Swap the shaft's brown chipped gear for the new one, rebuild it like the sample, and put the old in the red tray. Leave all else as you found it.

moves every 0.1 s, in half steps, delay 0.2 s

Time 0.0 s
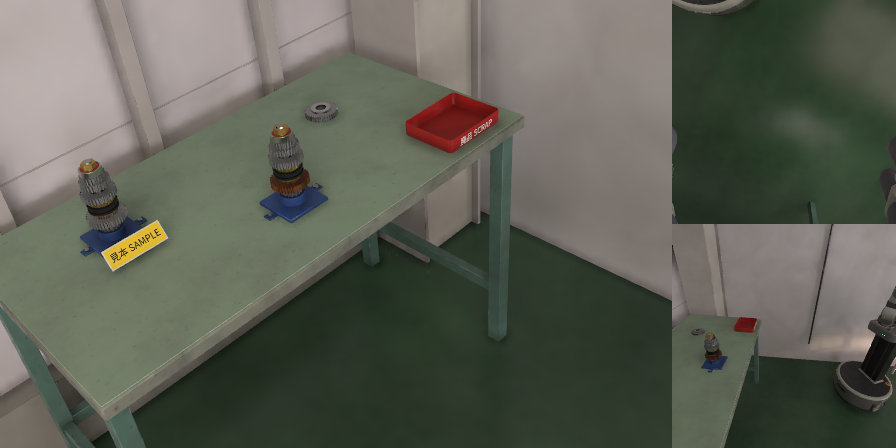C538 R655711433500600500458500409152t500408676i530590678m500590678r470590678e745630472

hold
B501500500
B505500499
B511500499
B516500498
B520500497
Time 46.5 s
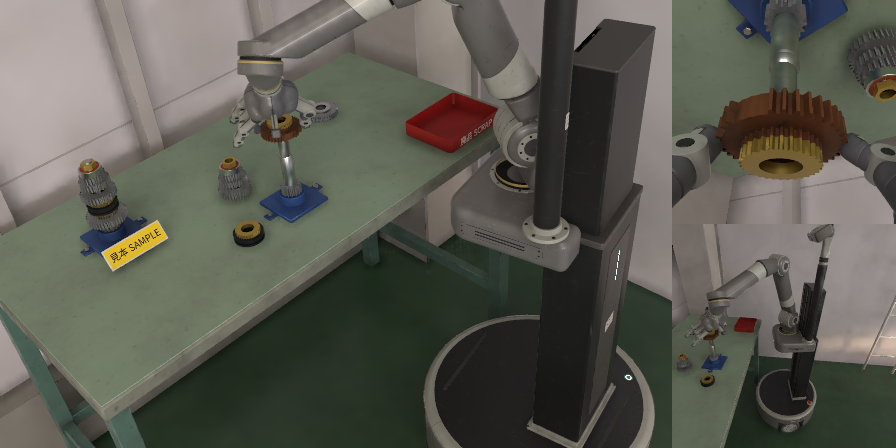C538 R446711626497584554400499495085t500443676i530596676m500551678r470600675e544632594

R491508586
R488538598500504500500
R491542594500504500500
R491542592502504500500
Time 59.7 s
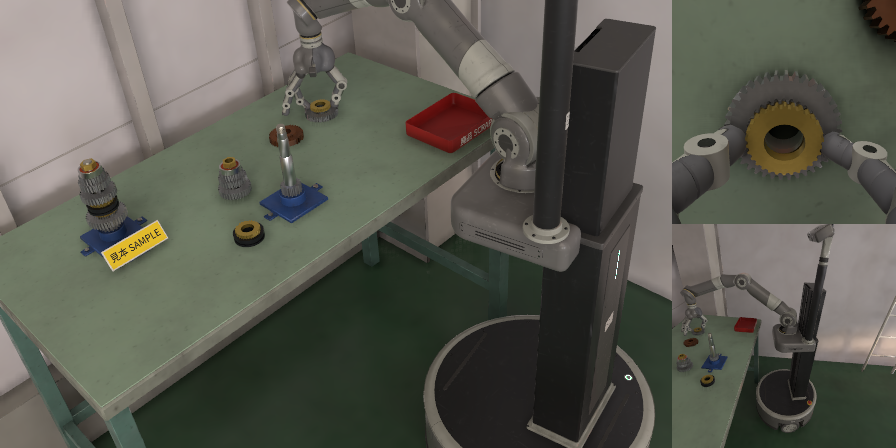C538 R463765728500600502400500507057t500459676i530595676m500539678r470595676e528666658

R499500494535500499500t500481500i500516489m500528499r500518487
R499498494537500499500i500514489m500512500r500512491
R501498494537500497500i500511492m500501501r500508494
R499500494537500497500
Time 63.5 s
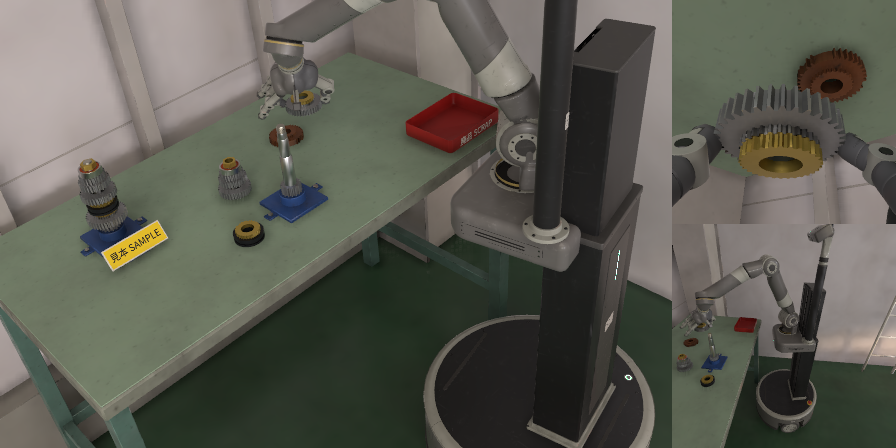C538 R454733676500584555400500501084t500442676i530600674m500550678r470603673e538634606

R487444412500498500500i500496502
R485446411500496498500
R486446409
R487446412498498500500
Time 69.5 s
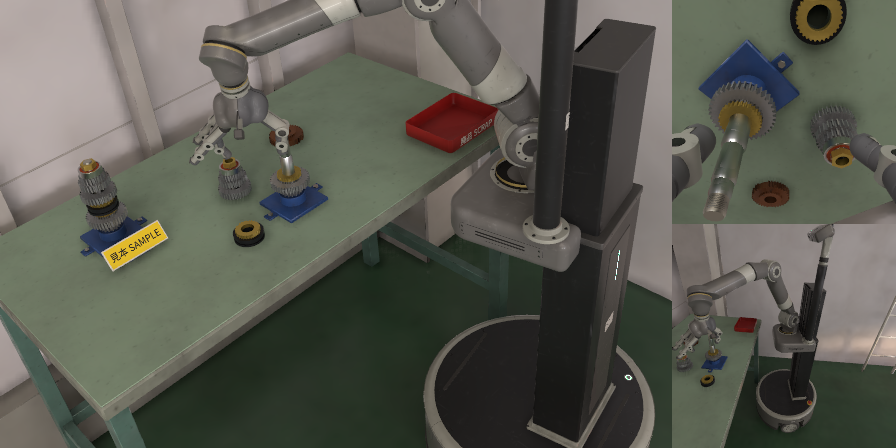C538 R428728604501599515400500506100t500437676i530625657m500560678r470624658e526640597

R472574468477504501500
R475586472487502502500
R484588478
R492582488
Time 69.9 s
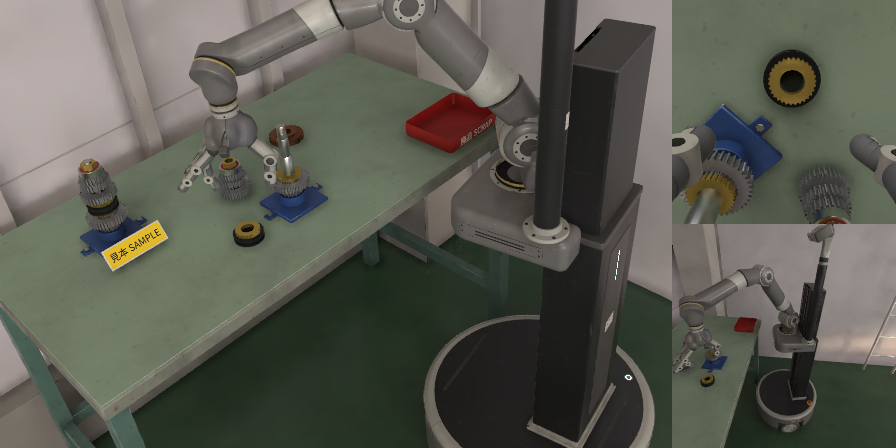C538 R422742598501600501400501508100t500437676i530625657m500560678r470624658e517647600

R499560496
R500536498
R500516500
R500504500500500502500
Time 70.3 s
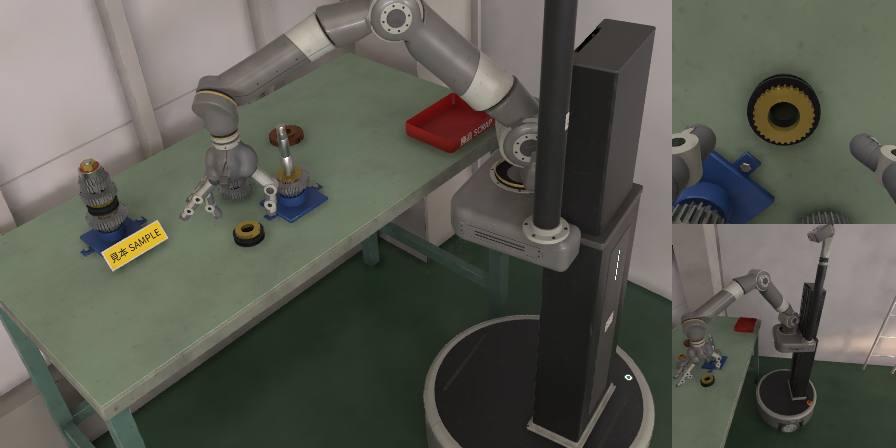C538 R421756596501600501400501509100t500437676i530625657m500560678r470624658e513650601

hold
hold
hold
R500506500t500504500m500495500
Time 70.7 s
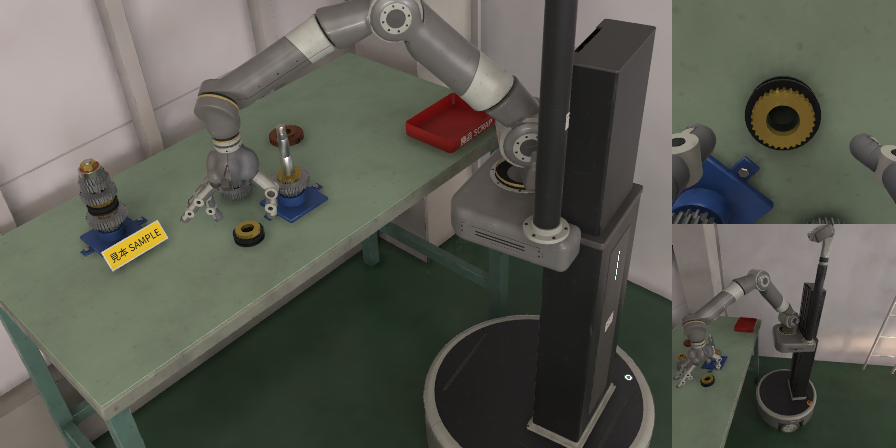C538 R421756596500600500400500509100t500437676i530625657m500560678r470624658e513650601

R500514500t500505500
R500526500m500495500
R500536500t500503500m500496500
R502542500t500502500
R500540500t500502500
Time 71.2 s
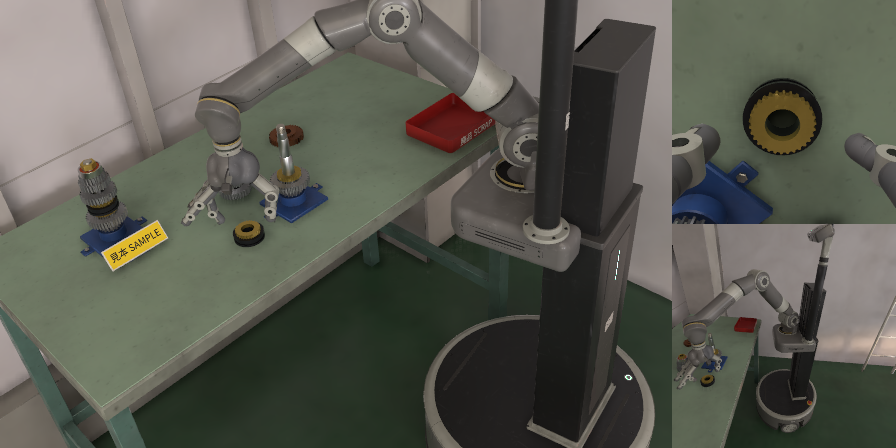C538 R421762596500600500400500509090t500441676i530625657m500555678r470624658e511652601

R500528500t500499500m500498500
R500518500t500505500i500497503m500489500r500499500
Rt500502500i500500501m500501500r500501499
Rm500503500r500503497
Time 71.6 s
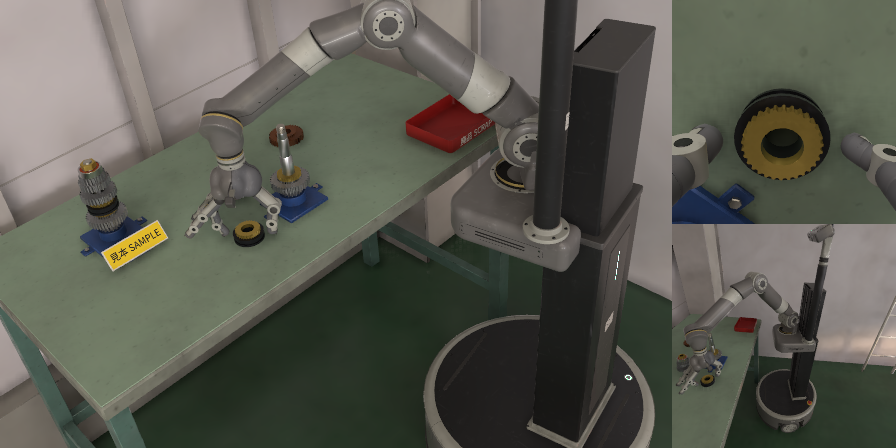C538 R421768596500600500400500509087t500442676i530625657m500553678r470623658e509654601

Ri500501499
hold
Rt500504500m500496500r500503497
Rt500512500m500488500
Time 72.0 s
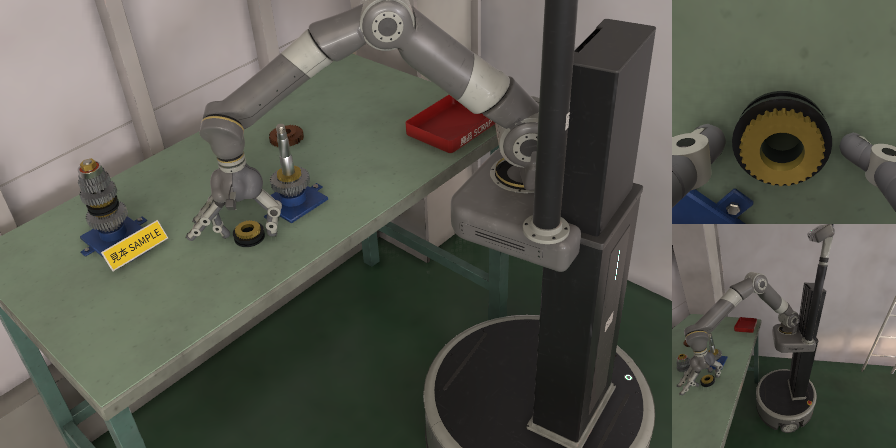C538 R421769596500600500400500509086t500444676i530623658m500553678r470622660e509654601

Rt500512500m500488500
Rt500511500m500495500
Rt500507499i500500499m500489498r500502498
R500500502t500519496i500497502m500469492r500499501
Rt500531491i500494505m500451482r500496503
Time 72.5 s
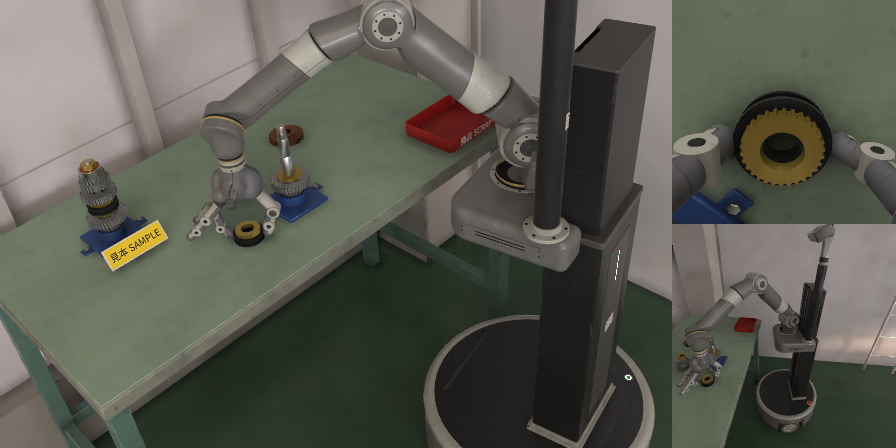C538 R421769596500600500400500509067t500453676i530623659m500544678r470621660e509654601

Rt500534490i500494505m500449480r500493505
R500498500t500536489i500495504m500447479r500492506
R500488500i500496503r500492506
R502472500i500496503r500492505
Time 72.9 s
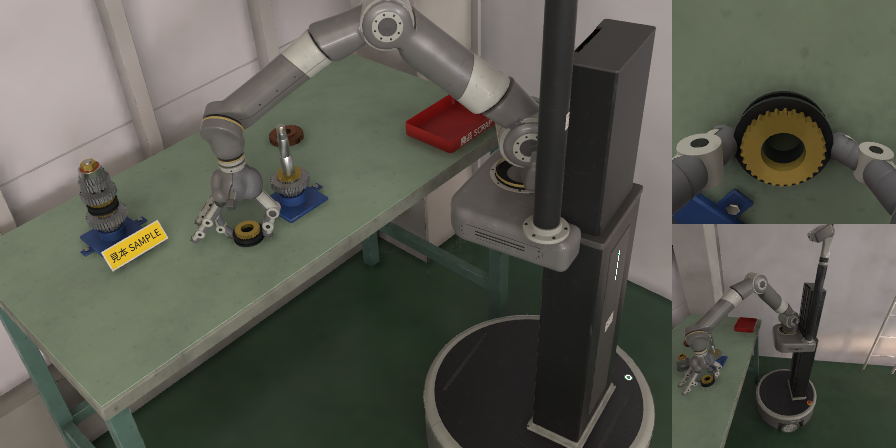C538 R421769596500600500400500509063t500455676i530613667m500542677r470614666e509654601

R502444502r500494504
R505420505i500498501r500496503
R508404510r500495503
R513402515i500499500r500498501
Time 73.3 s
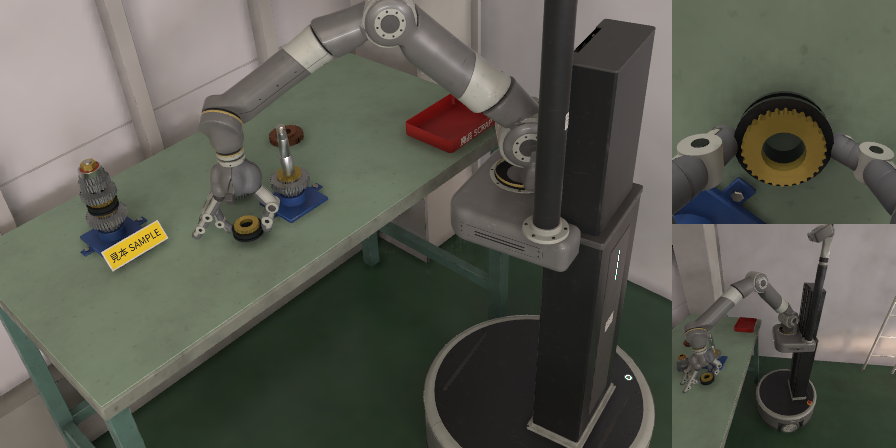C538 R421758597500600500400500508063t500455675i530609670m500542678r470606671e513650601

R518404522500492498500i500496502r500501499
R523406529500484498500i500494503r500499500
R528408534498478500500i500494504
R533410539498474500500i500494503r500497502
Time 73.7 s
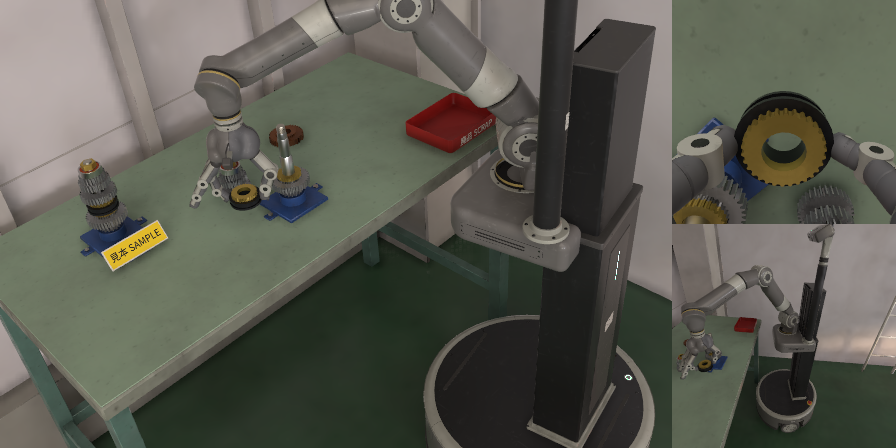C538 R425738601500600500400500502063t500455675i530605672m500542678r470604672e521644602

R536414544500472498500r500496502
R537418546500472498500
R541422549500470500500i500498501r500499500
R543426550500470500500i500497501r500499500
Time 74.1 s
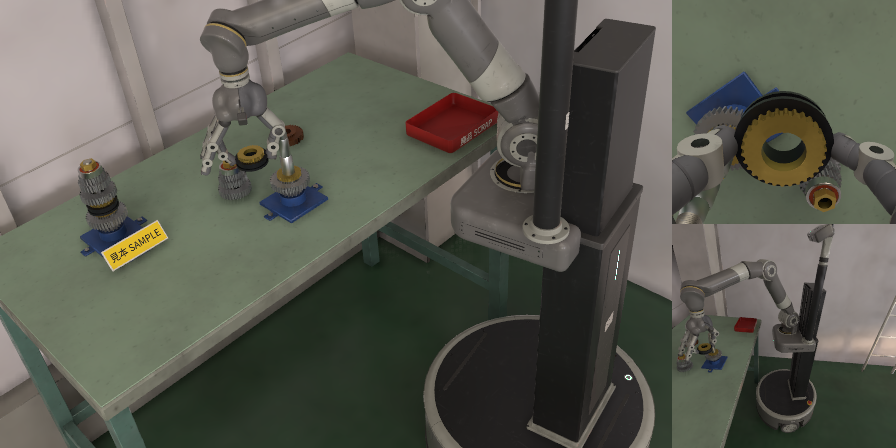C538 R433719610500600500402500481063t500455675i530598675m500542678r470599675e531638605

R541440547500468498500r500498501
R534458542500468498500
R531488539500480498500i500499500r500497501
R530514535500492498500
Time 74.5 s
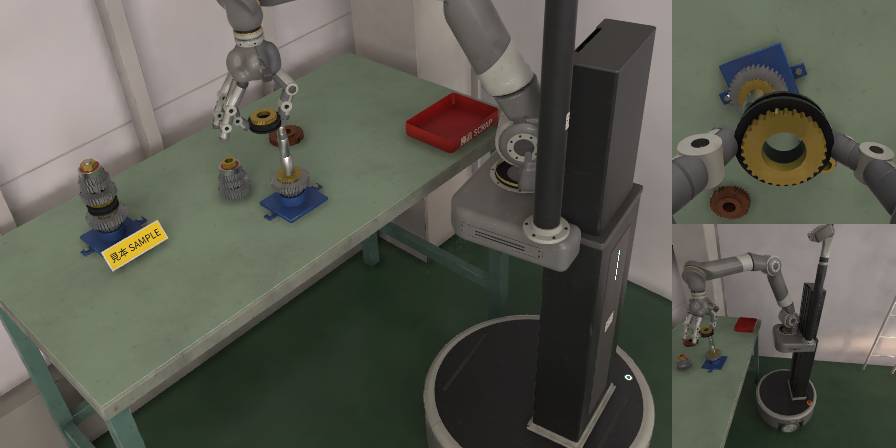C538 R441707620499600500408499460063t500455675i530595676m500542678r470598675e540634607

R518526522
R505524507
R500512500502500500500
hold
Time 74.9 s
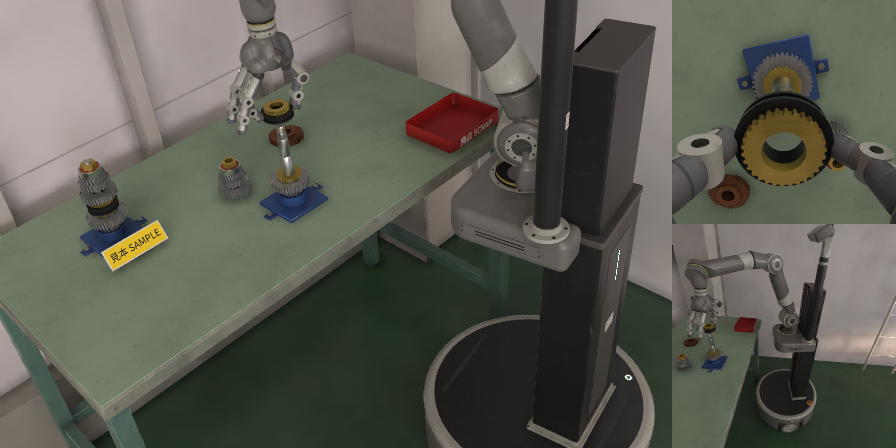C538 R446710626500600499411500454063t500455675i530595676m500542678r470595676e543633608

hold
hold
R500508500
R500522500
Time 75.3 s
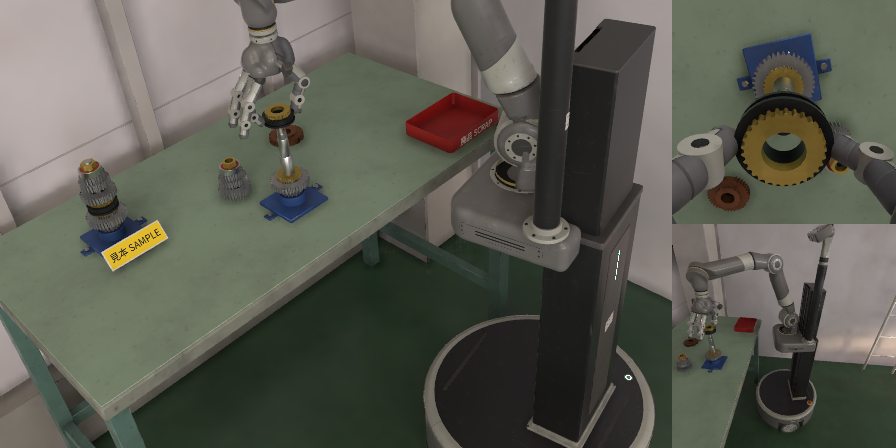C538 R446712626500600500411500454063t500455675i530595676m500542678r470595676e543633607

R502538500
R502546500
R500550500
R500550500
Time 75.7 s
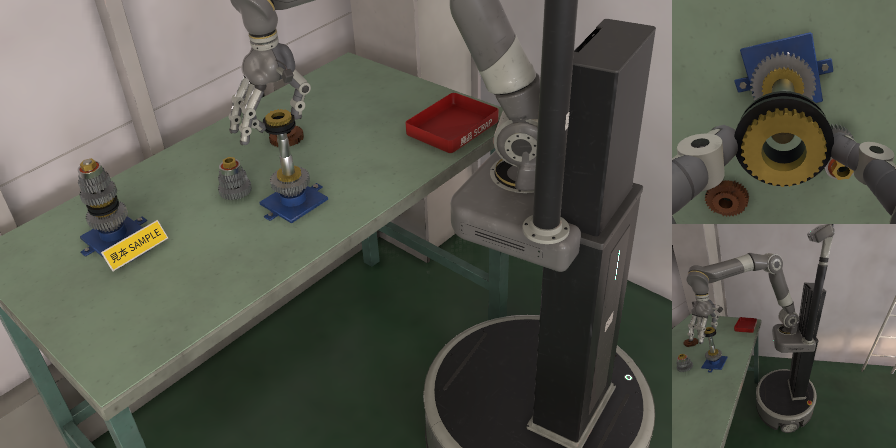C538 R446720626500600500411500454063t500455675i530595676m500542678r470595676e542633608

R502552498
R502550498
R502548498
R502548500
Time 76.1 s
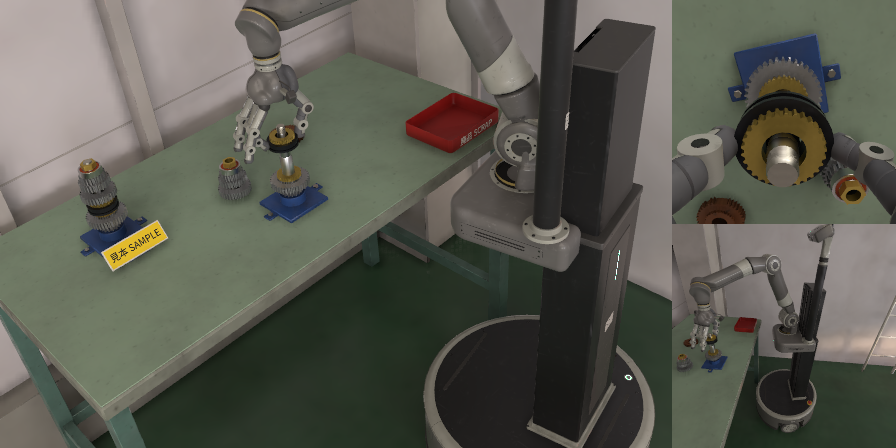C538 R446731625500600500411500454063t500455675i530595676m500542678r470595676e539634609

R500546500
R500542500
R500530500
R502520500
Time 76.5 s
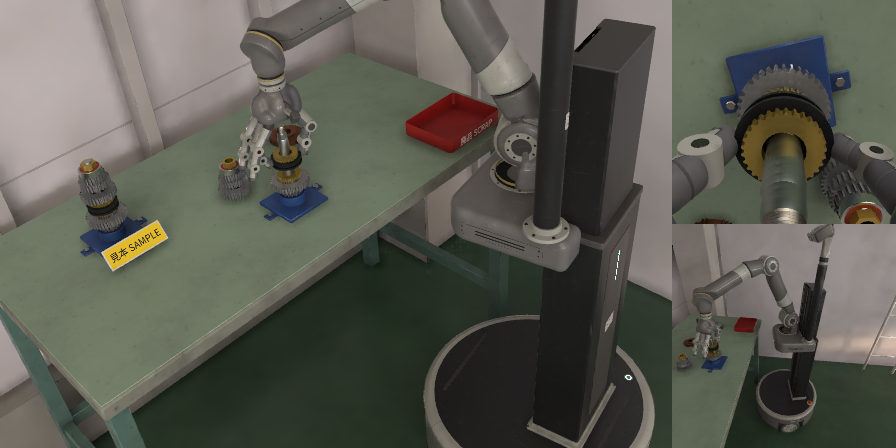C538 R446742625500600500411500454063t500455675i530595676m500542678r470595676e536636610

R502508500
hold
hold
hold
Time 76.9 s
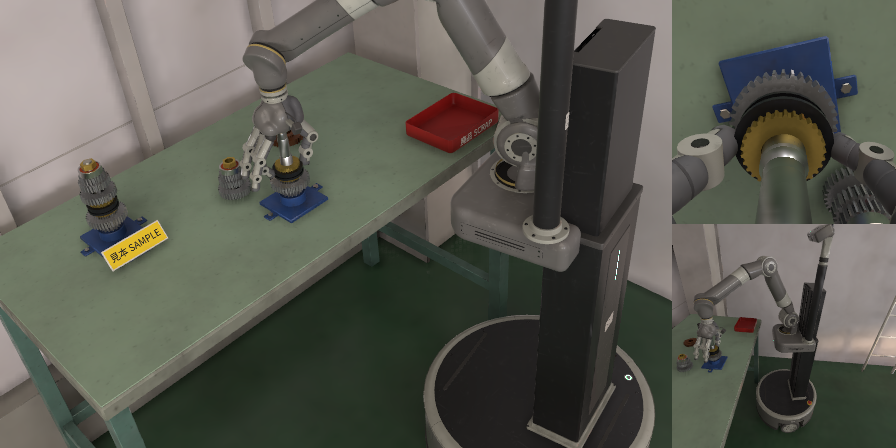C538 R446747625500600500411500454063t500455675i530595676m500542677r470595676e535636611

hold
R500496498
hold
R502496498
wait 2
R502498498t500530493m500456488r500499500
Rt500509503i500499501m500473497r500498501
Rt500485507i500497501m500509506r500497501
Rt500459503i500496502m500536503r500497502
Rt500456497m500545498r500497501
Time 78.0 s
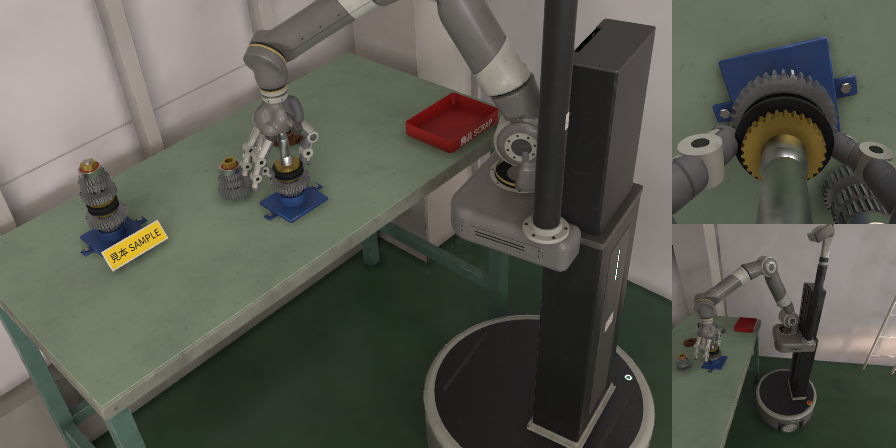C538 R446746625499600500411500454065t500454678i530594676m500542679r470594677e535636610

Rt500467494m500535495r500498501
Rm500517495
Rt500493497m500507498
hold
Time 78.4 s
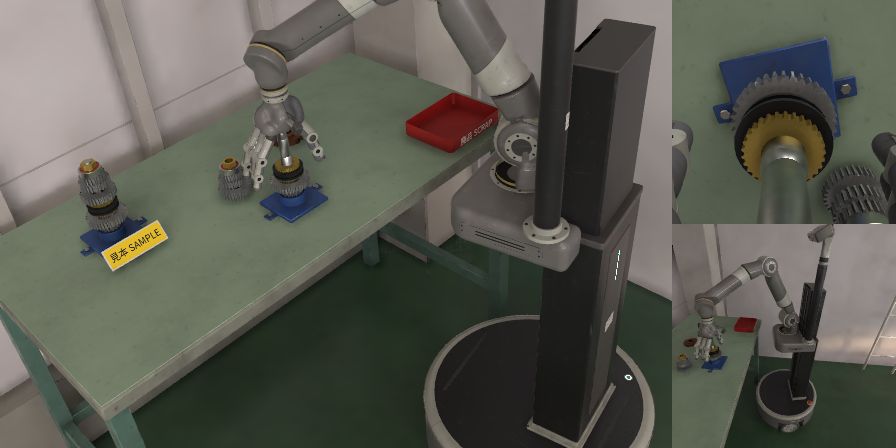C538 R446746625500600500411500454151t500412678i530591678m500586680r470591678e535636610

R500494500t500507499i500491500m500492500r500491500
R500482500t500511499i500488500m500488500r500488500
R484474507500496500500t500510499i500489499m500490499r500489499
R459476520500492500500t500509499i500489499m500490499r500489499
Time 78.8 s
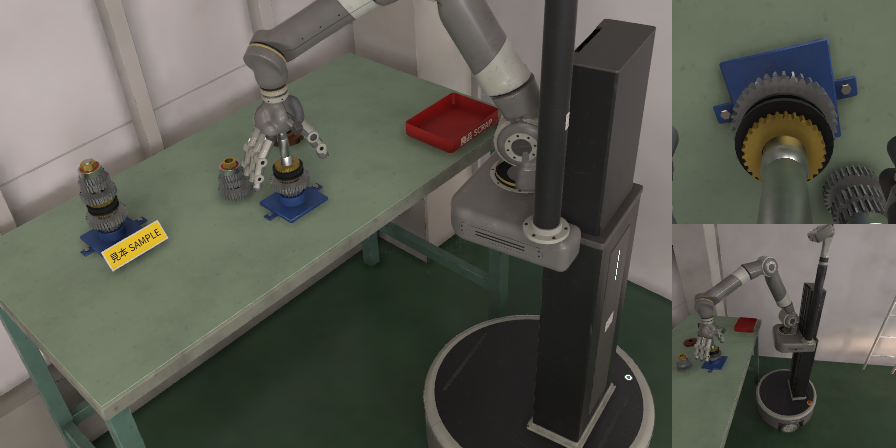C538 R446745625500600500411500454148t500413677i530585679m500584679r470584679e536636610

R434486532498490500500t500507500i500488500m500489500r500489500
R417494538498486502500t500507500i500488500m500488500r500488500
R410500541500484502500t500507500i500494500m500495500r500494500
R410500541500484502500t500507500i500496500m500496500r500496500
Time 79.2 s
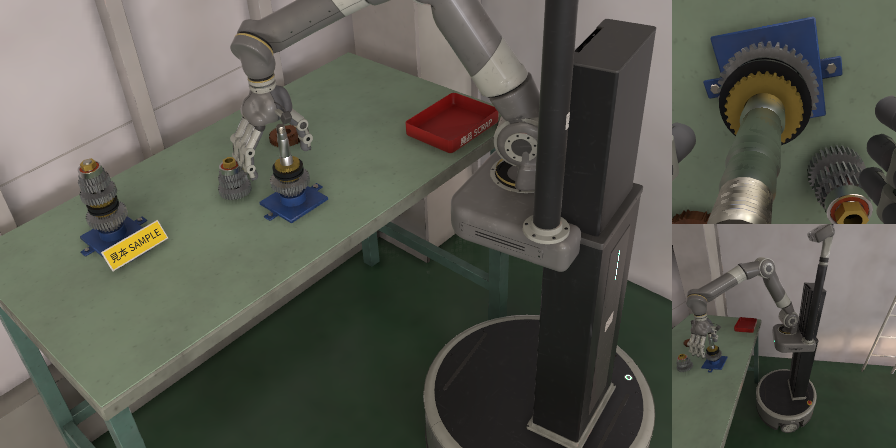C538 R436741630500600499414500449123t500424676i530570678m500570678r470570678e526642615

R414502540500486502500t500506500i500499500m500500499r500499500
R423504537502488502500t500505501i500494500m500494500r500493500
R441508527502490502500t500501499i500499500m500498500r500499500
R467514514500494502500t500506500i500496500m500496500r500497500
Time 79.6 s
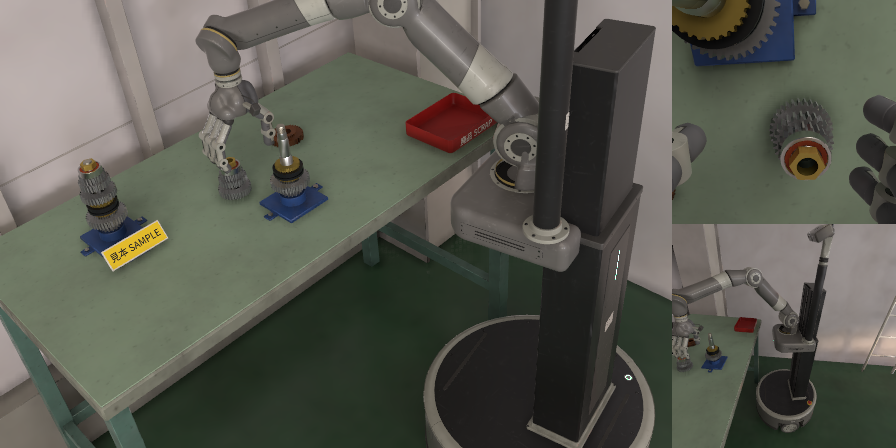C538 R414741640500600499422499438109t500431676i530564678m500564678r470563678e510657621

R487514505t500502499i500502500m500501500r500502500
hold
Ri500502500
hold
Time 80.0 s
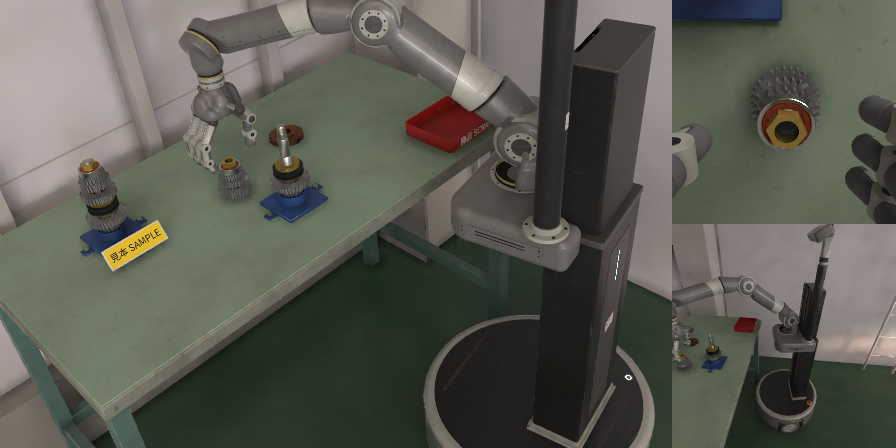C538 R410744642499600499423499436105t500435676i530563678m500563678r470563678e506662622

hold
R500508500t500504500i500498500m500498500r500498500
R498518498t500516500i500492500m500492500r500492500
R498534500t500505500i500497500m500498500r500498500
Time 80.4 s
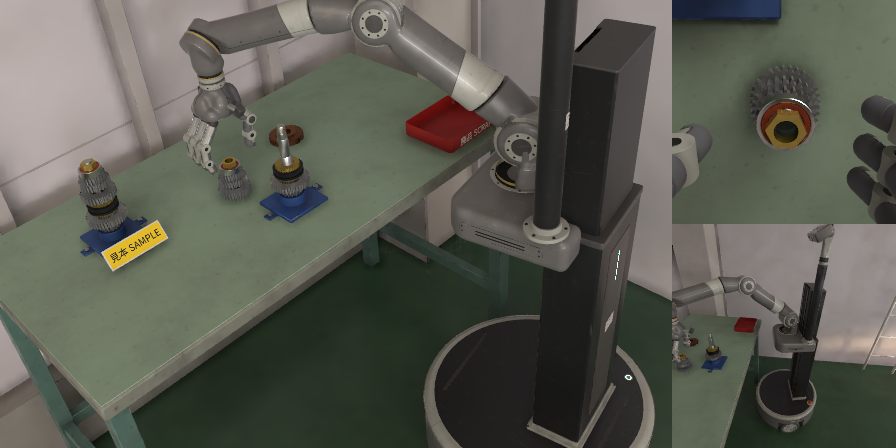C538 R410744642499600499423498436105t500434676i530563678m500563678r470563678e506662622

R500548500t500516500i500491501m500492501r500491501
R500564500t500496500i500501500m500501500r500501500
R500574500m500501500r500501500
R500568500t500492500i500503500
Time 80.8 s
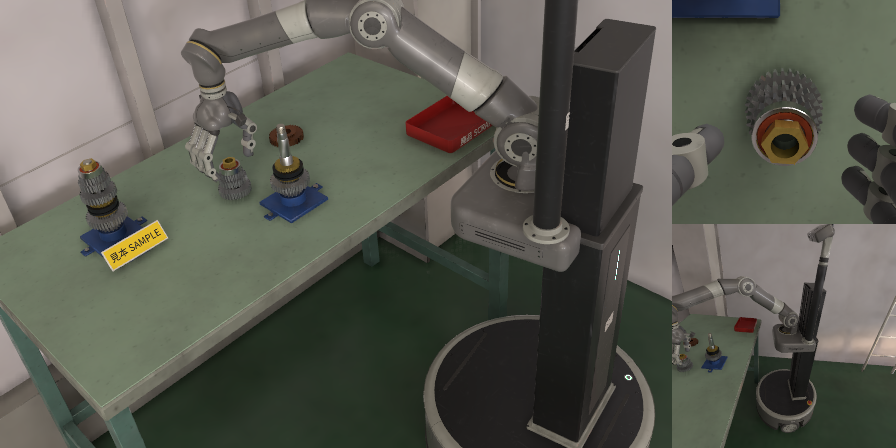C538 R409753642499600499423499436087t500447676i530556678m500557678r470556678e504664623

R500554500
R502536500
R500522500
R500510500
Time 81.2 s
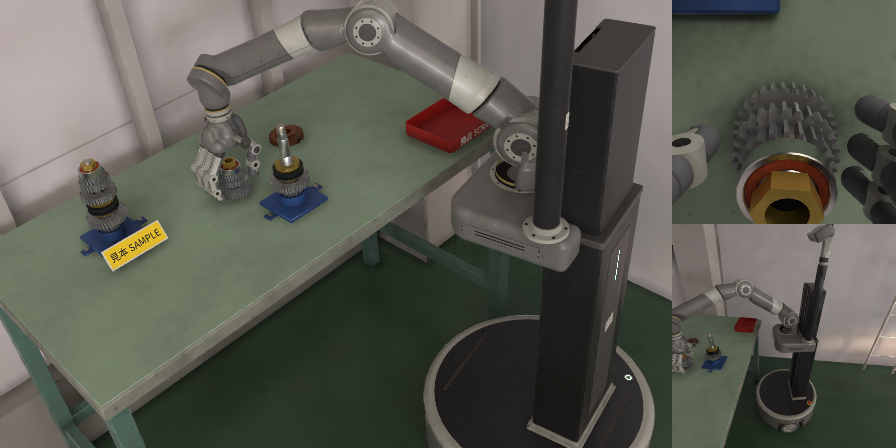C538 R409767642499600499423499436096t500440676i530559678m500559678r470559678e502668624

hold
hold
hold
Rt500510500i500492500m500492500r500492500
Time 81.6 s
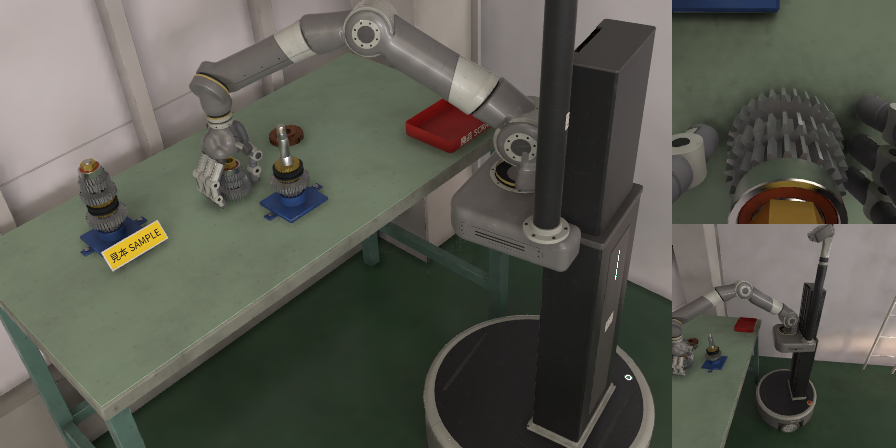C538 R409769642499600499423498436096t500439676i530559678m500559678r470559678e502668624

Rt500513500i500488500m500488500r500488500
Ri500489500m500488500r500488500
Rt500509500i500488500m500488500r500488500
Rt500510500i500490500m500501500r500495500
Rt500511498i500496499m500494499r500496499
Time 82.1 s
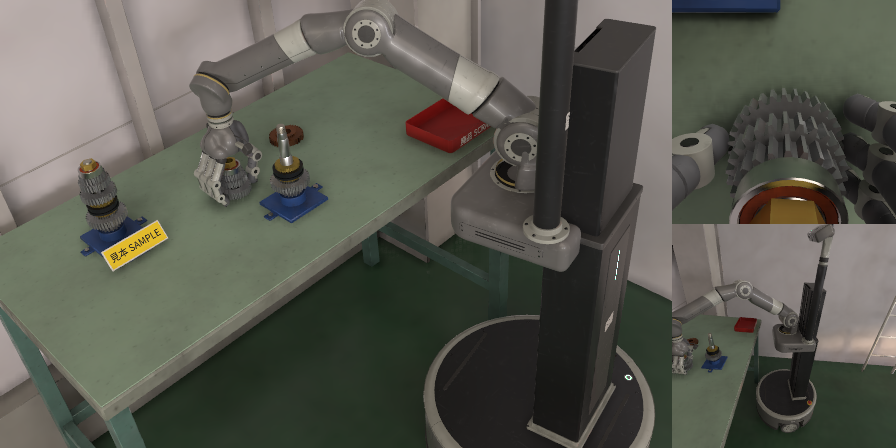C538 R409769642499600499423498436077t500449676i530548678m500550678r470547678e502668624

Rt500524495i500493498m500486498r500491498
Rt500533491i500487497m500478497r500486497
R498492498m500477497
R498480498500500502500t500536490i500482497m500472496r500484497
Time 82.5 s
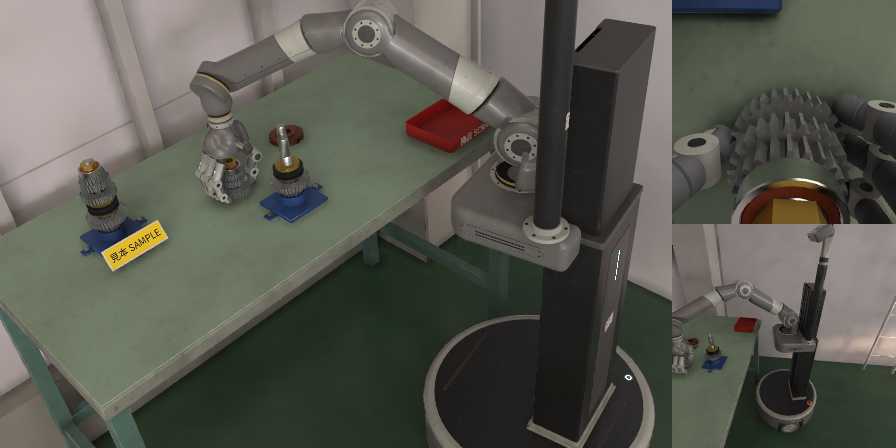C538 R410769642499600499423499436074t500453676i530541678m500550678r470541677e502668624

R500452498
R504416499
R511384496
R520378492
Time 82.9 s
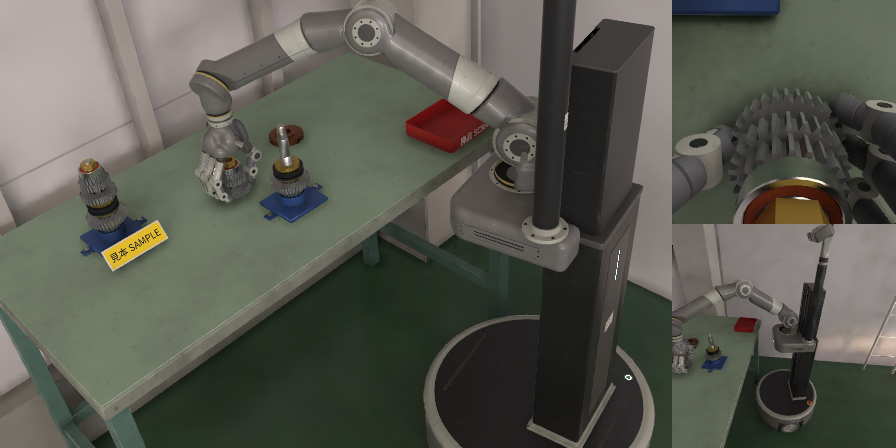C538 R410761642499600499423498436073t500454676i530540678m500550678r470540677e504665623

R529384488500498500500
R538390483500494500500
R545394481500490500500
R553400478500488500500
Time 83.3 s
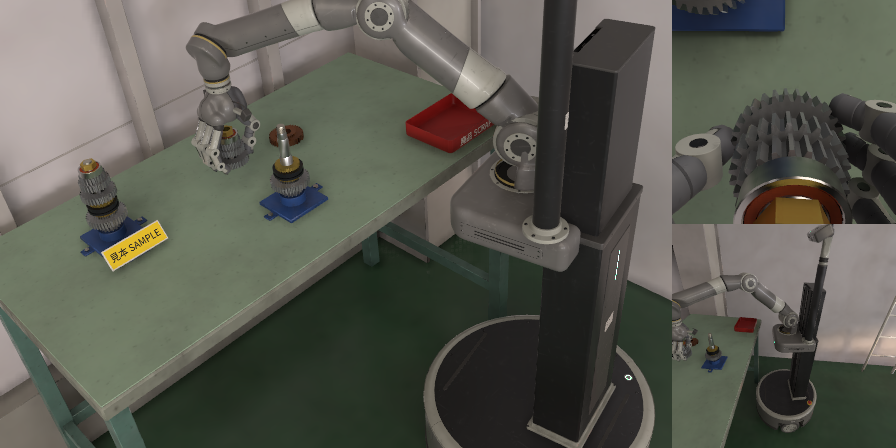C538 R415740640498600499424498435073t500454676i530540678m500550678r470540677e513654620

R560404476500488498500
R564408474500488498500
R567412471500488500500
R574416468500486500500
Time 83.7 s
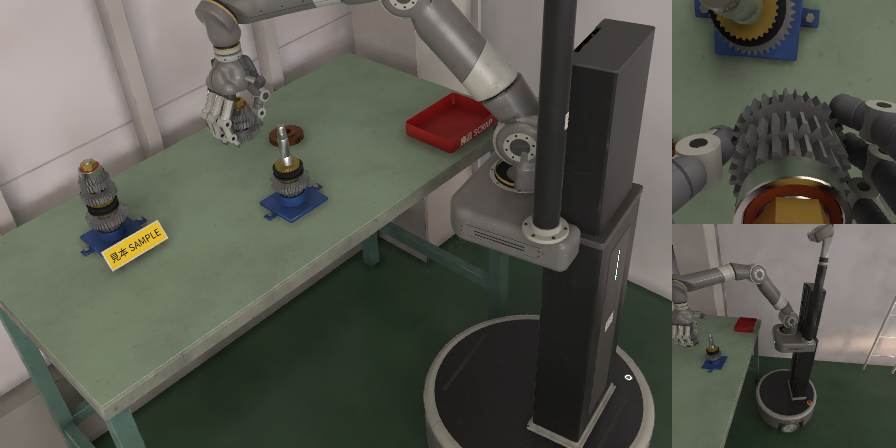C538 R428718634498600499431498427073t500454676i530540678m500550678r470540677e526642615

R572438468500486498500
R567476471498490498500
R549508481498494498500
R524520493
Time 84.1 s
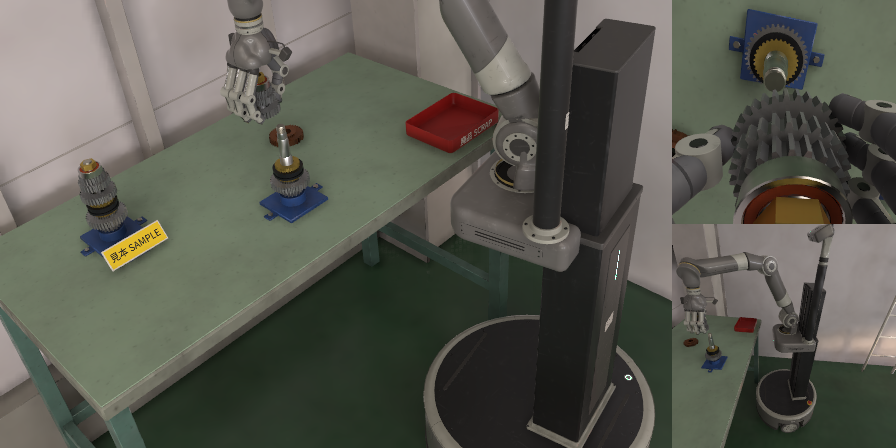C538 R443707627498600499438498421073t500454676i530540678m500550678r470540677e542633610

R507516497
hold
hold
hold
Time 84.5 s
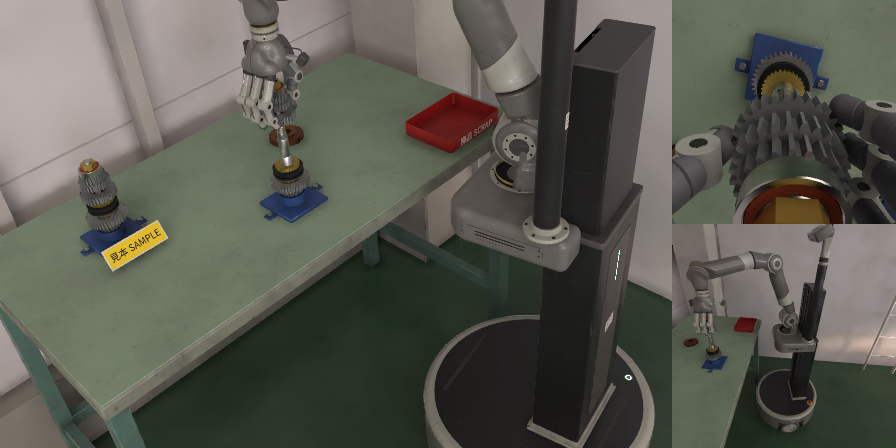C538 R446712626499600499439498421073t500454676i530540678m500550678r470540677e544632609

R502502500
R504516503
R504530503
R504538501
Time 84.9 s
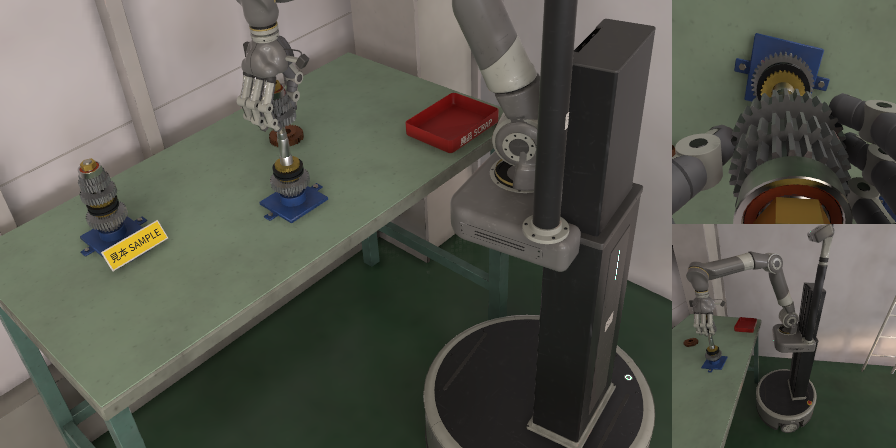C538 R446713626499600499439498421073t500454676i530540678m500550678r470540677e544633609

R502544500
R502544500
R502544498
R502542498
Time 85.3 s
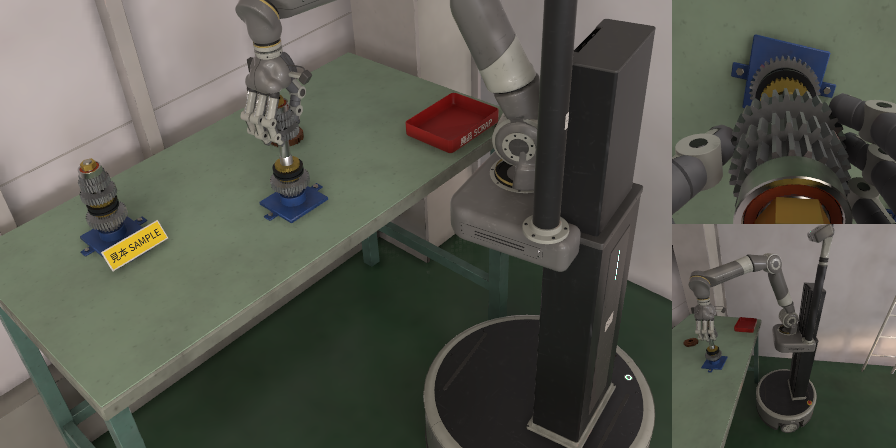C538 R447724626499600499439498421073t500454676i530540678m500550678r470540677e542633610

R502538500
R502534500
R502524500
R502514500
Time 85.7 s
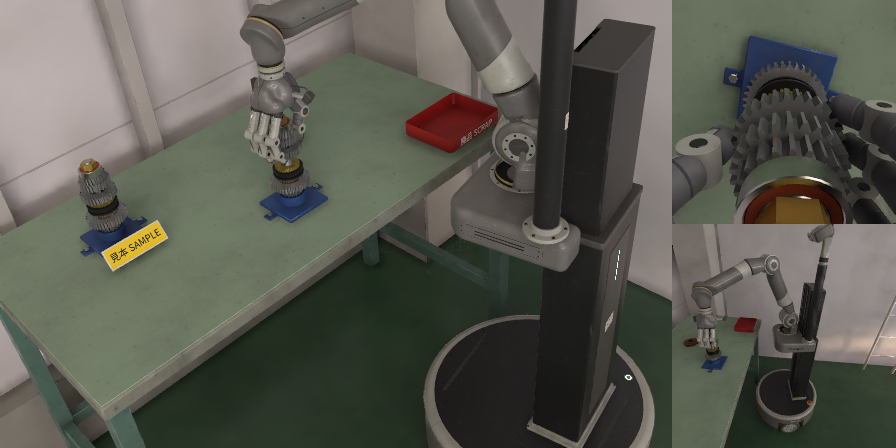C538 R447736626499600499439498421073t500454676i530540678m500550678r470540677e539635611

R502500500
hold
hold
R502500500t500529493i500490498m500477497r500491499
